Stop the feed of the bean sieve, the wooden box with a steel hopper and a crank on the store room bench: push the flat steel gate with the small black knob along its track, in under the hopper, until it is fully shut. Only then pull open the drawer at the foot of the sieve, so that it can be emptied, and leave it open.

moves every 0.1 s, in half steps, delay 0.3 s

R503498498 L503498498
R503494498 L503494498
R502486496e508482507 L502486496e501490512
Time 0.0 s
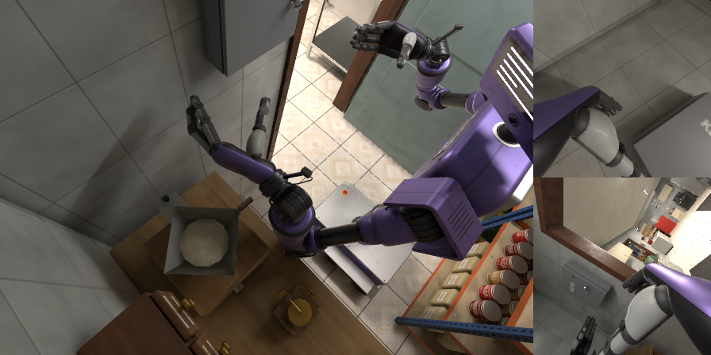C566 R624685469431484430430495571168t526482716i537682718m507683719r478684713l451681680e763801514 L490667379486484598598510516168t526518716i537318718m507317719r478316713l451319680e564801305

R502472496e512466509 L502472496e504478512
R502460496e514452509 L504460495e506464511
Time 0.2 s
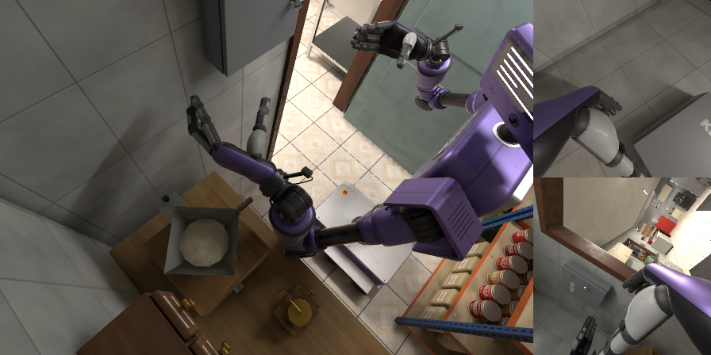C566 R624685469431484430429495571168t526482716i537682718m507683719r478684713l451681680e763801514 L490667379486484598598509516168t526518716i537318718m507317719r478316713l451319680e564801305

R503454498e511446512 L505454496e503456510
R503446498e505442514 L502446496e494450512
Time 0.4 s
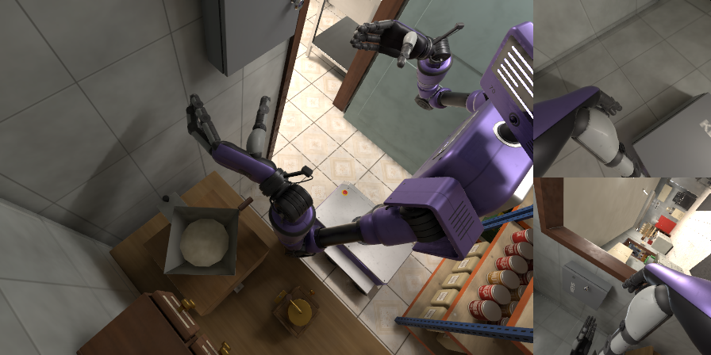C566 R624683469431484430430495571168t526482716i537682718m507683719r478684713l451681680e763800515 L490666379486483598598509516168t526518716i537318718m507317719r478316713l451319680e564800305

R503446498e501442514 L500444497e491450512
R502452496e503448510 L500450497e497454512
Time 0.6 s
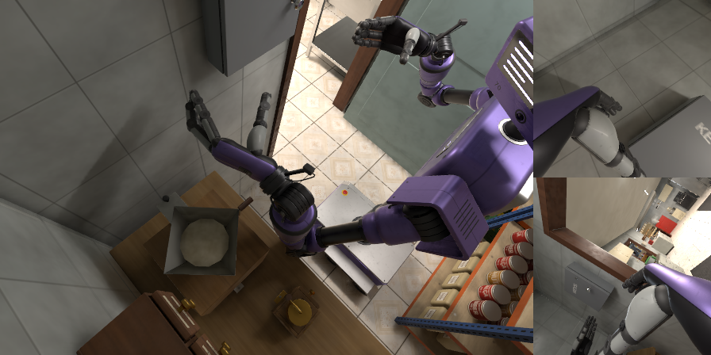C566 R624678469431484430429495571168t526482716i537682718m507683719r478684713l451681680e764795516 L490661379486483598598509515168t526518716i537318718m507317719r478316713l451319680e564796305

R502456496e505454504 L502456496e504460512
R503456498e507456502 L504456495e507462512
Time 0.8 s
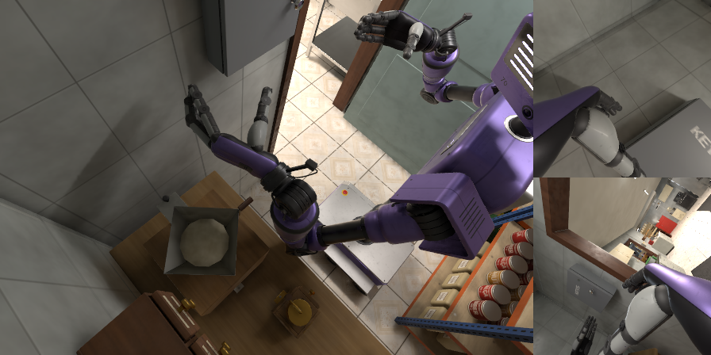C566 R624673469431484430429495571168t526482716i537682718m507683719r478684713l451681680e765789517 L490655379486484598598509515168t526518716i537318718m507317719r478316713l451319680e563791306

R503454498e505454504 L502456496e505462514
R502458499e507456502 L503458498e507464512
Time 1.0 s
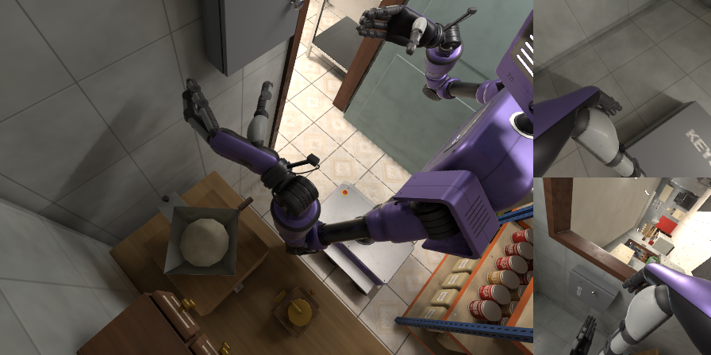C566 R624668469431485430429495571168t526482716i537682718m507683719r478684713l451681680e765783518 L490650379486484598598509515168t526518716i537318718m507317719r478316713l451319680e562785306

R500456497e505454504 L503456498e504460512
R502456496e505454504 L502456496e502460513
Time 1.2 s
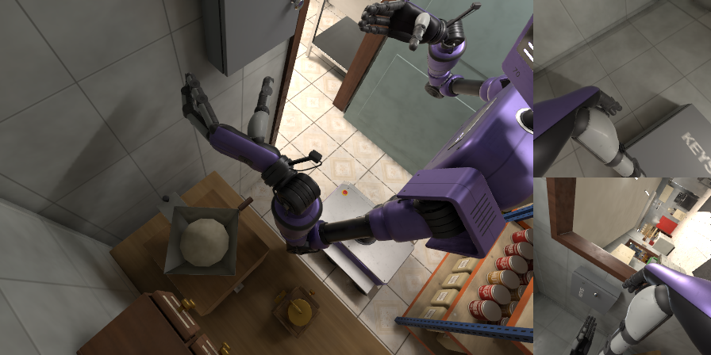C566 R624663469431484430429495571168t526482716i537682718m507683719r478684713l451681680e765778518 L490645379486484598598509515168t526518716i537318718m507317719r478316713l451319680e563781306

R502458496e504456502 L502456496e502460513
R503458498e504456502 L502458496e504462512
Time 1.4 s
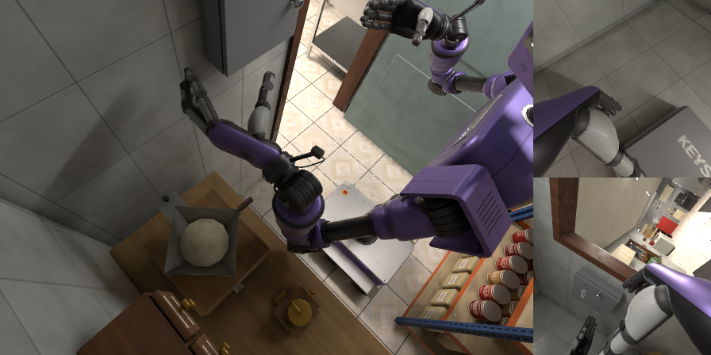C566 R624659469431485430429495571168t526482716i537682718m507683719r478684713l451681680e766773518 L490641379486484598598509515168t526518716i537318718m507317719r478316713l451319680e563776306

R503458498e505456504 L502458496e505462514
R503458498e505454504 L502458496e504462515
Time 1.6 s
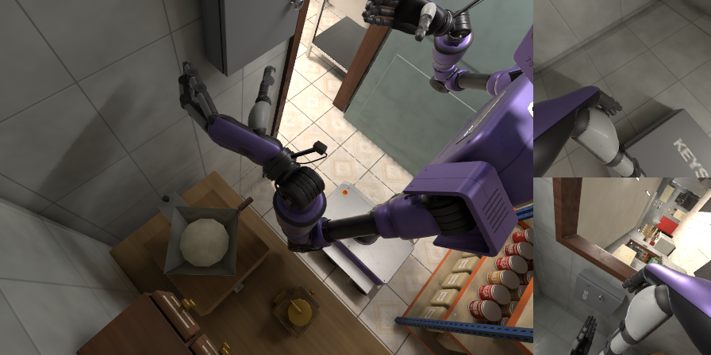C566 R624654469431484430429495571168t526482716i537682718m507683719r478684713l451681680e766768519 L490636379486484598598509515168t526518716i537318718m507317719r478316713l451319680e563771306

R502458496e505456504 L502456496e502460513
R502462496e508456501 L502460496e507464512
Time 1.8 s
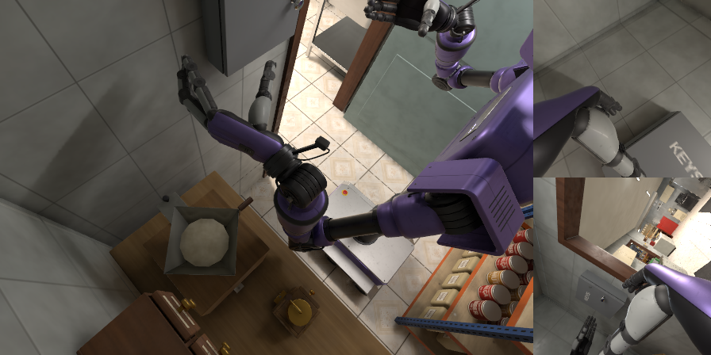C566 R624649469431484430429495571168t526482716i537682718m507683719r478684713l451681680e766763519 L490632379486484598598509515168t526518716i537318718m507317719r478316713l451319680e563767306

R502470496e513462498 L502470496e514472512
R503484498e512476499 L502484496e511486514
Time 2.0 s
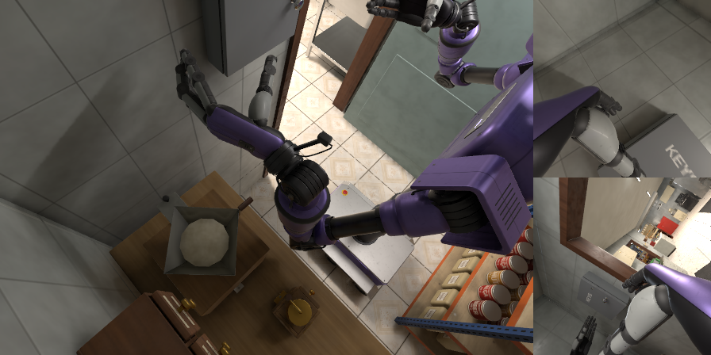C566 R624645469431484430429495571168t526482716i537682718m507683719r478684713l451681680e767758519 L490628379486484598598509515168t526518716i537318718m507317719r478316713l451319680e563763306

R503494498e504492502
Re497500502
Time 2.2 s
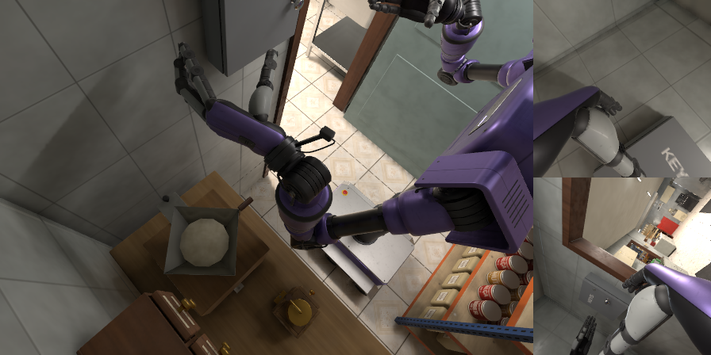C566 R624641469431485430429495571168t526482716i537682718m507683719r478684713l451681680e768754519 L490624379486484598598509515168t526518716i537318718m507317719r478316713l451319680e564758306

hold
hold
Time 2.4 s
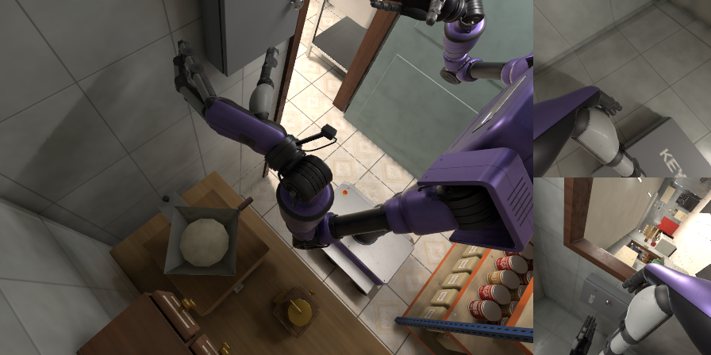C566 R625640469431485430429495571168t526481716i537682718m507683719r478684713l451681680e769751519 L490623379486484598598509515168t526518716i537318718m507317719r478316713l451319680e565756306

hold
Lm500501500
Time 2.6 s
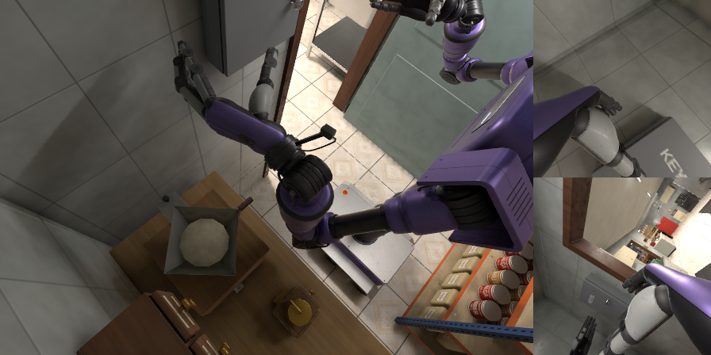C566 R624641470430485430430495571168t526482716i537682718m507683719r478684713l451681680e769751519 L490623379486484598598509515168t526518716i537318718m507317719r478316713l451319680e565756306

Li497500500m500521501r500511502l500502501
Li493500500m501575477r500556495l503531511
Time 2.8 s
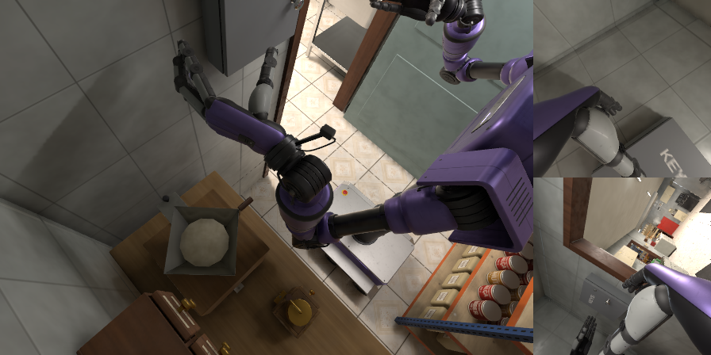C566 R624640469431484430429495571168t526481716i537682718m507683719r478684713l451681680e769751519 L490623379486484598598509515168t526518716i537318718m507317719r478316713l451319680e565756306

Li491500499m503598435r503605452l509584499
Lm503571423r504590417l512605453
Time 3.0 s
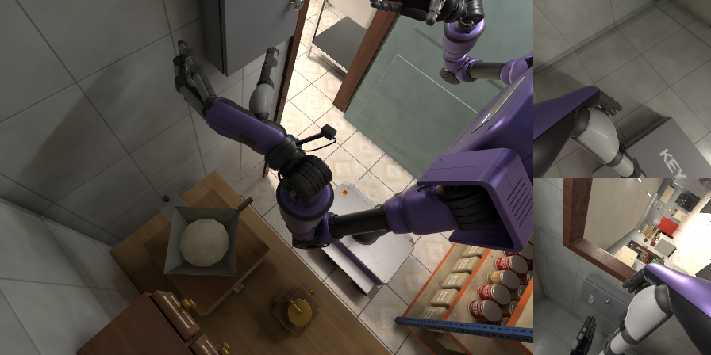C566 R624640469431484430430495571168t526481716i537682718m507683719r478684713l451681680e769751519 L490623379486484598598509516168t526518716i537318718m507318719r478316713l451319680e565756306

Lm503526447r504545422l508569417
Li499500500r502508461l504521438
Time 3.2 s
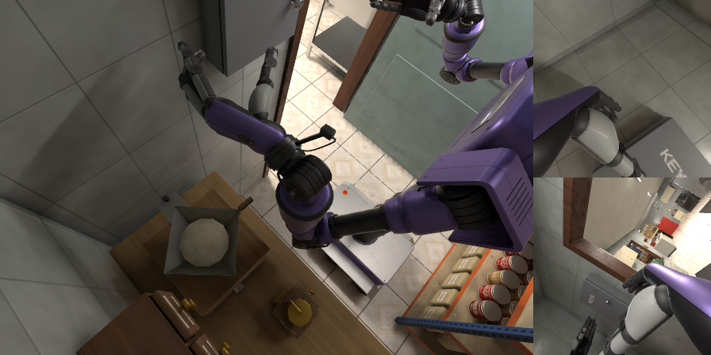C566 R624640469431484430429495571168t526482716i537682718m507683719r478684713l451681680e769751519 L490623379486484598598509515144t526519716i531319718m508377706r478361711l453343689e565756306

Lm500501490r501501490l500500475
Lm500500493r500500496l500498493
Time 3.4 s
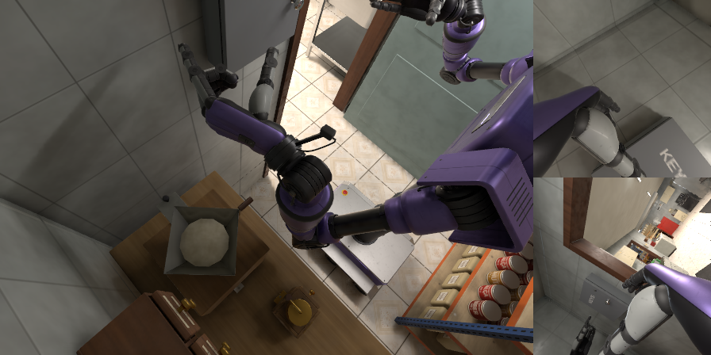C566 R624640469431484430429495571168t526481716i537682718m507683719r478684713l451681680e769751519 L490623379486484598598509515122t526519716i527318717m510423647r482428644l462427654e565756306

Lr500500496l500498494
Lr500500496
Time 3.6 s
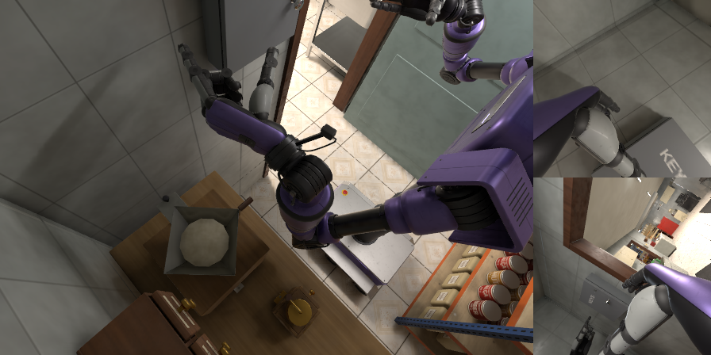C566 R624640469431484430429495571168t526482716i537682718m507683719r478684713l451681680e769751519 L490623379486484598598509515122t526519716i527317717m511424637r483431624l463433612e565756306

Lr500500496l501500498
Lr500499497
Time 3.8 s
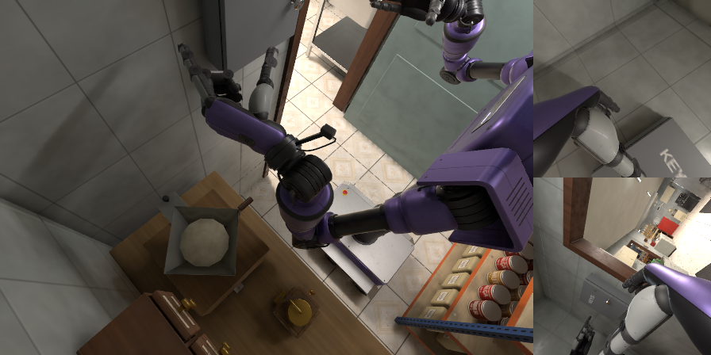C566 R624640469431484430429495571168t526481716i537682718m507683719r478684713l451681680e769751519 L490623379486484598598509515122t526519716i527318717m511424631r483431622l462432608e565756306

hold
L500506497498498501500t500493502i500514502r500499498
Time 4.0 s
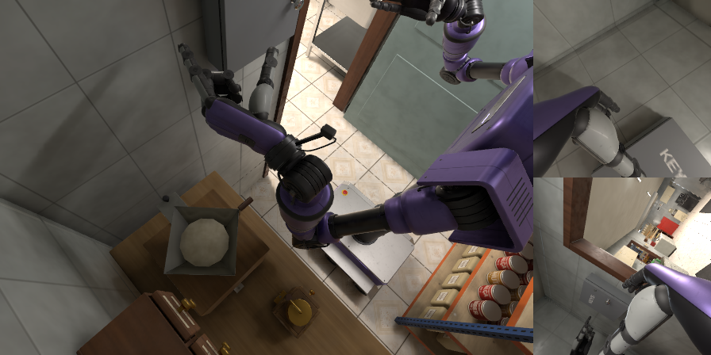C566 R624640469431484430429495571168t526481716i537682718m507683719r478684713l451681680e769751519 L490623379486484598598509515122t526519716i527318717m511424630r483431619l463431605e565756306

L492526499494494505500t500488502i500519502r500499499
L483548500490490507500i500515501
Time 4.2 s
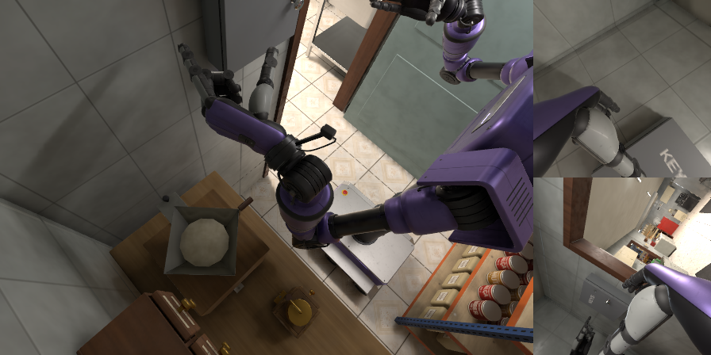C566 R624640469431484430429495571168t526482716i537682718m507683719r478684713l451681680e769751519 L490623379486484598598509515122t526519716i527318717m511424630r483431617l463432604e565756306

L476570501484484509500t500489500i500505500
L469586498481480512500t499491499i499502500
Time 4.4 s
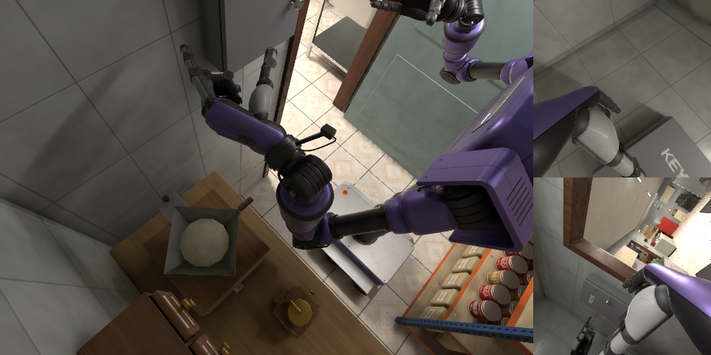C566 R624640469431484430429495571168t526481716i537682718m507683719r478684713l451681680e769751519 L489624379485485598598510517112t527515717i527328719m511424630r483430616l463432604e565756306

L466592495480476510500t500501500i500504500m500500499
L465592493479474508500t500491501i500515501m500500496r500499496l500500497
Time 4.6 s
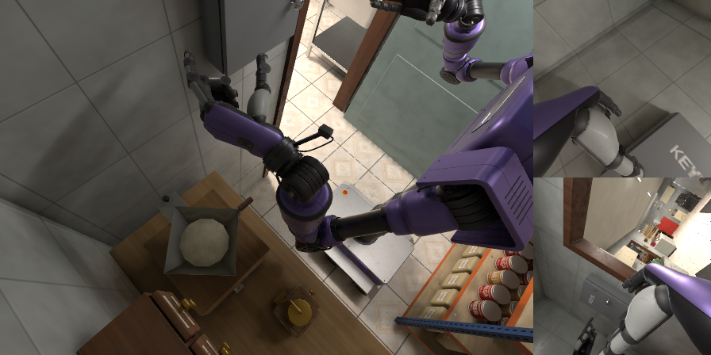C566 R624640469431484430429495571168t526481716i537682718m507683719r478684713l451681680e769751519 L486631379481490598597515520100t527507718i527337720m511424630r483430616l463432604e568759304

L464590489478472507500t500496500i500502500m500500499r500500499l500500499
L465586486478472504500t500485501i500508501m500500497r500500497l500500498
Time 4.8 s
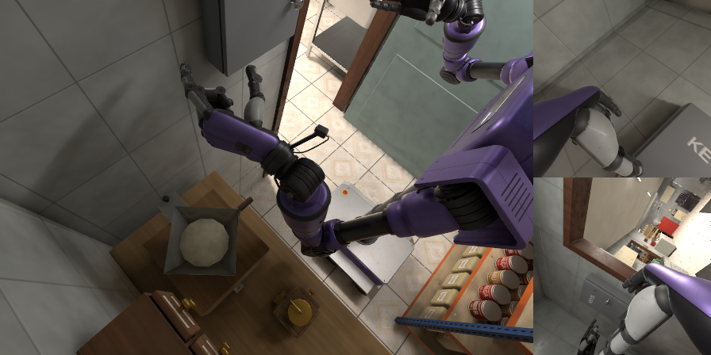C566 R624640469431484430429495571168t526482716i537682718m507683719r478684713l451681680e769751519 L482641379473497596594521527093t526500718i526338720m511424630r483430616l463432604e575764301

L464582482478472504500t500502499i500492499m500500502r500500502l500500502
L464578479477470502500i500493499
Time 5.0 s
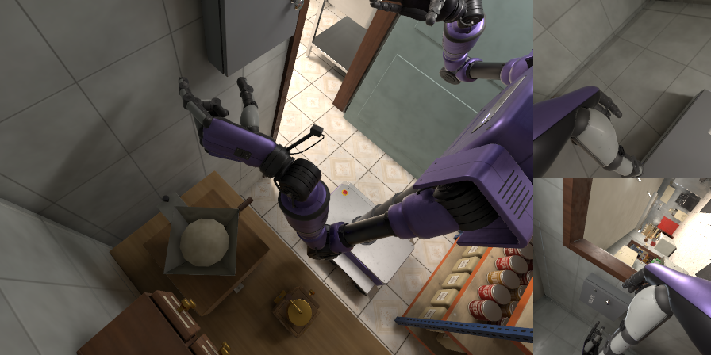C566 R624640469431484430429495571168t526481716i537682718m507683719r478684713l451681680e769751519 L477652379464504593590527534086t527498719i527347720m511424628r483429614l463432603e582769299

L465574476477470500500e530516537
L466568475478470497500e522510543
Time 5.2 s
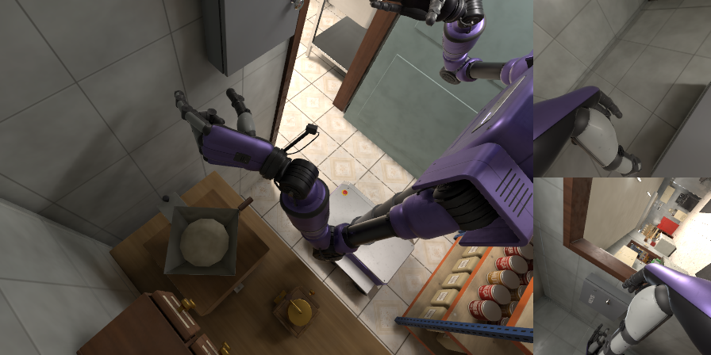C566 R624640469431484430429495571168t526482716i537682718m507683719r478684713l451681680e769751519 L473661377454511588585533541079t526491719i526347720m511424627r483430613l463432602e588773299

L469564471478470494500e515508551
L470560470477470492500e508504554
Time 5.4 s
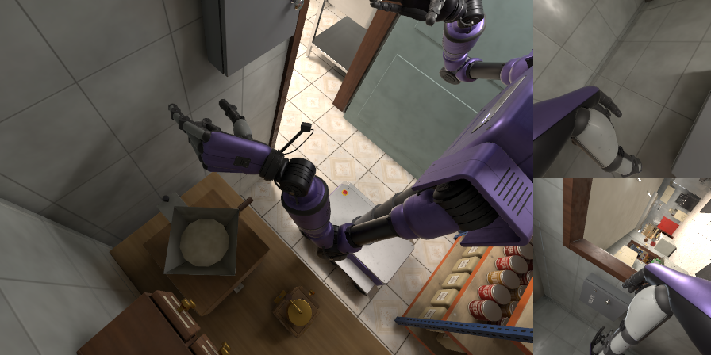C566 R624640469431485430429495571168t526481716i537682718m507683719r478684713l451681680e769751519 L468671374444517581580538547088t526497718i526340719m511424629r483429615l462432604e593776300

L471556471478470491500e501500554
L473554470477470490500
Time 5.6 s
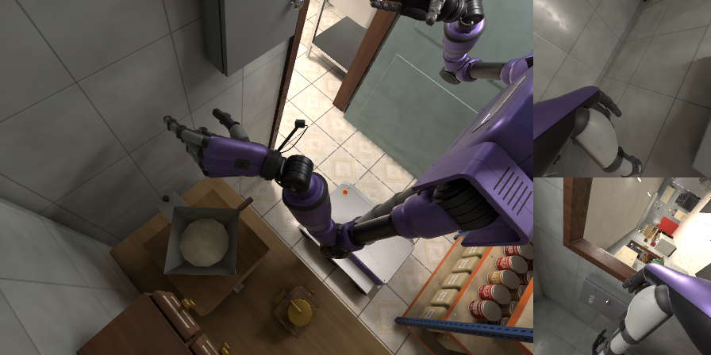C566 R624640469431484430429495571168t526482716i537682718m507683719r478684713l451681680e769751519 L463678371436524572575541552090t526497718i526339719m511424630r483429616l462432604e597777302

L476552471476472485500
L479548468478472484500
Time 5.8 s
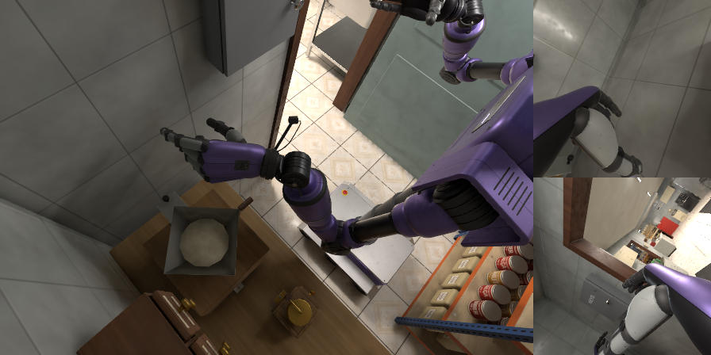C566 R624640469431484430429495571168t526482716i537682718m507683719r478684713l451681680e769751519 L460686367429532562569544557090t526497718i526339719m511424630r483429616l462432604e600779306

L481548472477474482500e467482527
R502498496 L484550475476476481500e459480515
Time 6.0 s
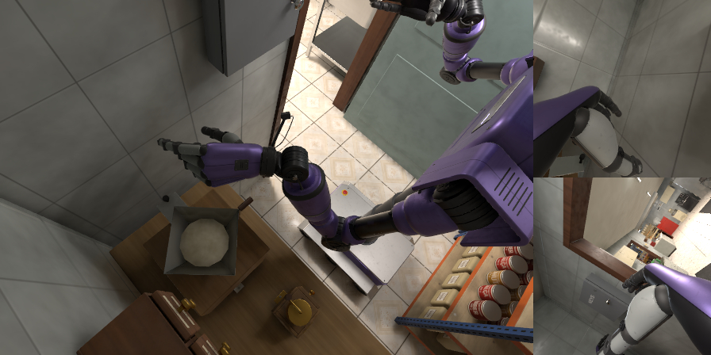C566 R624640469431484430430495571168t526482716i537682718m507683719r478684713l451681680e769751519 L456692363423539551564547560090t526497718i526339719m511424630r483429616l462432604e601779310

L485548474476476478500e459478528
L489550478478478477500e461478539
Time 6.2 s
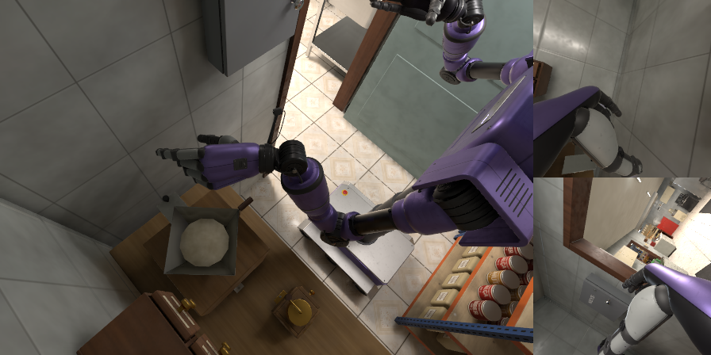C566 R624640470431484430430495571168t526481716i537682718m507683719r478684713l451681680e769751519 L454699359421547539561548563090t526497718i526339719m511424630r483429616l462432604e600779315

L492550483476480475500
L496552485475482474500
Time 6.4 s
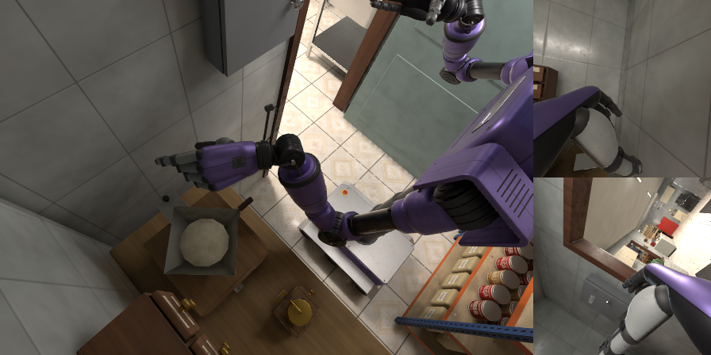C566 R624640469431484430429495571168t526481716i537682718m507683719r478684713l451681680e769751518 L452705355421555527558550564090t526498718i526339719m511424630r483429616l462432604e598777315

L499554488475484474500
L501558492475486474500
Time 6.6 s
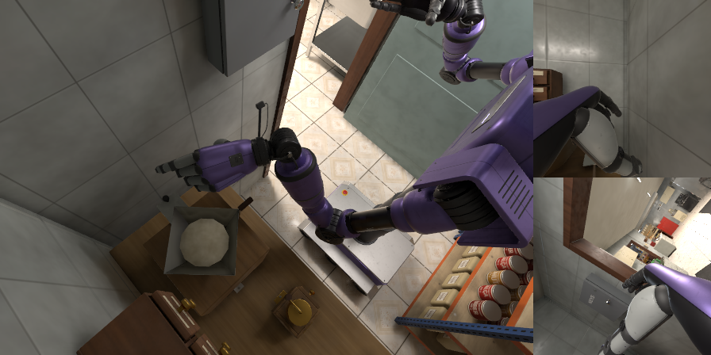C566 R624640469430484430430495571168t526482716i537682718m507683719r478684713l451681680e769751518 L451711352424563516556551565090t526497718i526339719m511424630r483429616l462432604e596776317

L503560498477488472500e470478530
L504554499479490476500e470480527
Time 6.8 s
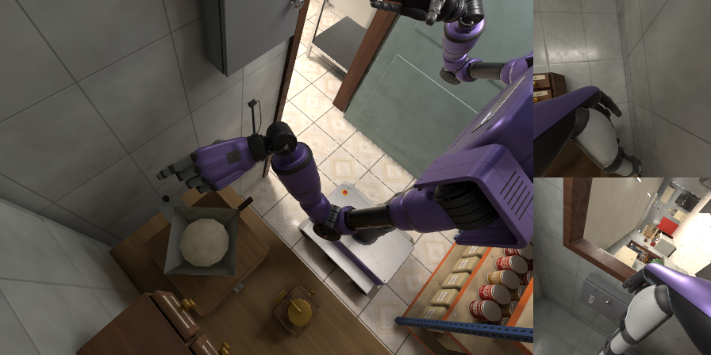C566 R624640469430484430430495571168t526481716i537682718m507683719r478684713l451681680e769751518 L451717350430571504556552564090t526497718i526339719m511424630r483429616l462432604e593775320

L506542498484492479500e476482525
L506528501491496484500e482486523
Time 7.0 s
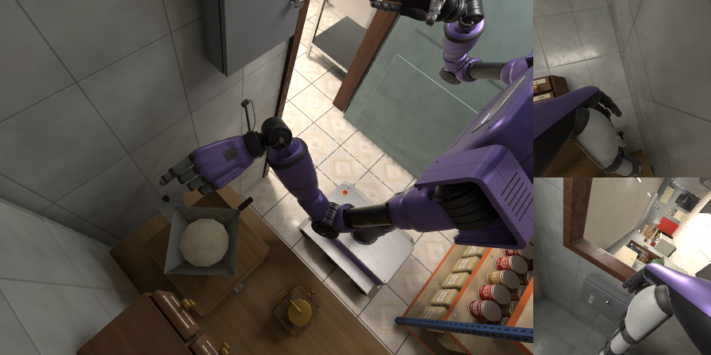C566 R624640469430484430430495571168t526481716i537682718m507683719r478684713l451681680e769751518 L452725349436577494558553562090t526497718i526339719m511424630r483429616l462432604e591773323

L504508499
hold
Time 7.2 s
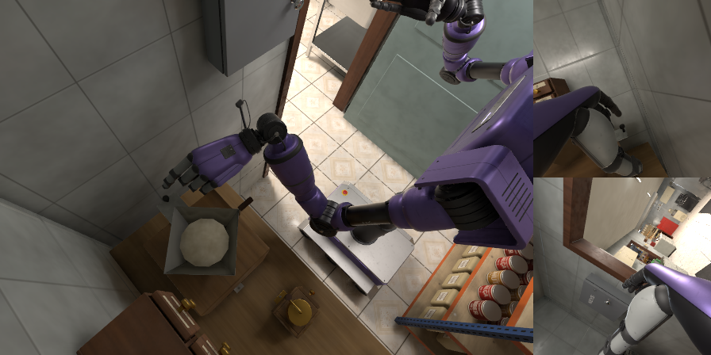C566 R624640470430484430430495571168t526481716i537682718m507683719r478684713l451681680e769751518 L453731348443581485559553561090t526497718i526339719m511424630r483429616l462432604e590772324

L502498499
hold
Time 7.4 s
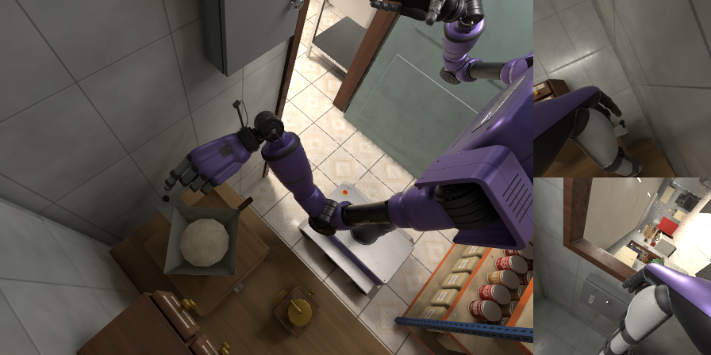C566 R624640469431484430430495571168t526481716i537682718m507683719r478684713l451681680e769751518 L453734348447583481560552560090t526498718i526339719m511424630r483429616l462432604e589771325

hold
hold
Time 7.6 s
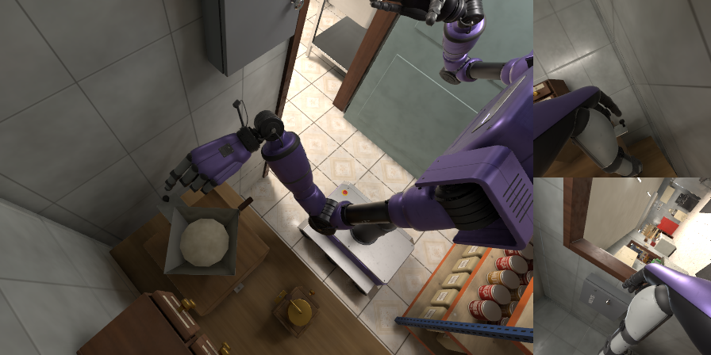C566 R624640469431484430429495571168t526481716i537682718m507683719r478684713l451681680e769751518 L453734348447583482561552560090t526498718i526339719m511424630r483429616l462432604e588771326

L504496495
hold
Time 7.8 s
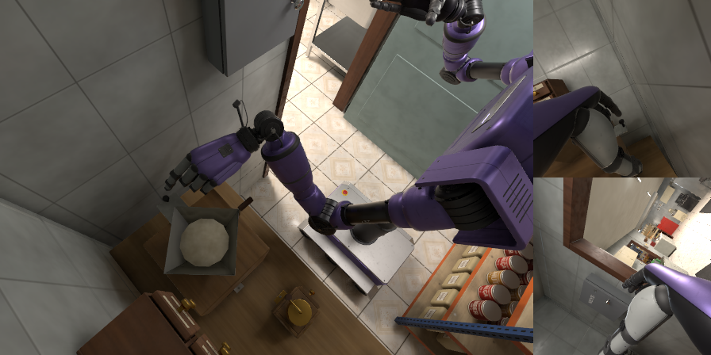C566 R624640469431484430429495571168t526482716i537682718m507683719r478684713l451681680e769751518 L453734349448583482561551560090t526498718i526339719m511424630r483429616l462432604e588771326

hold
hold
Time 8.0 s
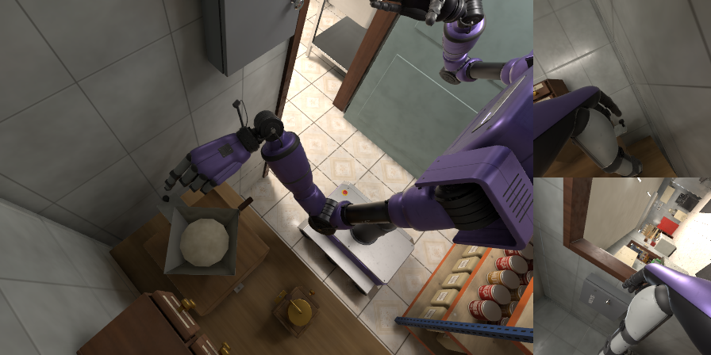C566 R624640469431484430429495571168t526481716i537682718m507683719r478684713l451681680e769751518 L453734349448583482561551560090t526498718i526339719m511424630r483429616l462432604e588771326

L487512500498498497500
L472526503494498492500
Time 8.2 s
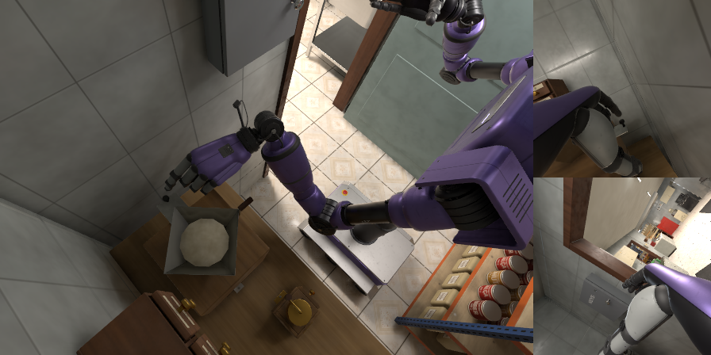C566 R624640469431484430429495571168t526481716i537682718m507683719r478684713l451681680e769751518 L453734348448583482561551560090t526498718i526339719m511424630r483429616l462432604e588771325

L461540504492496489500
L461544501490496490500
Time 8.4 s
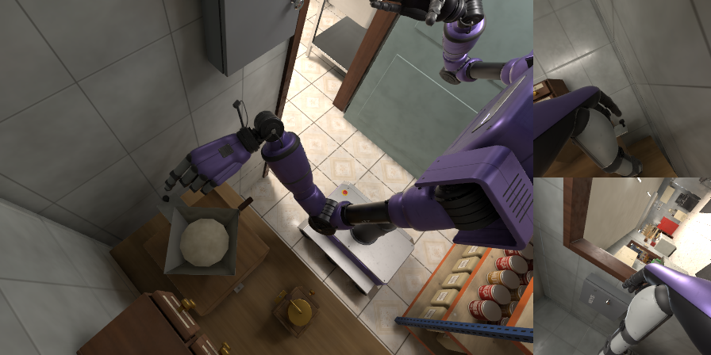C566 R624640469431484430429495571168t526482716i537682718m507683719r478684713l451681680e769751518 L453734348448583482561551560090t526498718i526339719m511424630r483429616l462432604e588771325

L481532492492496493500
L504516482496496498500
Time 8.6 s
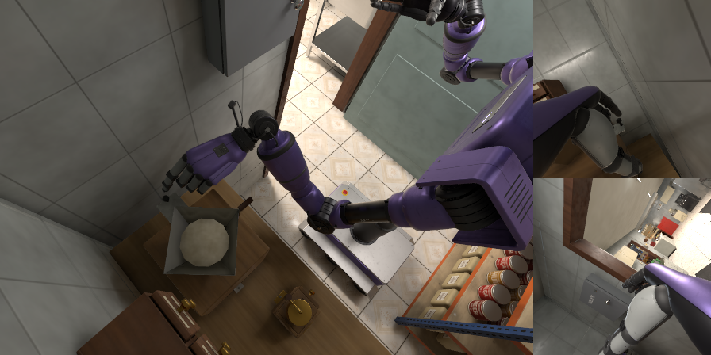C566 R625640469430484430430495571168t526481716i537682718m507683719r478684713l451681680e769751518 L449738349451585479563551559090t526498718i526339719m511424630r483429616l462432604e587770327

L519502476498496501500
L525500474498496501500
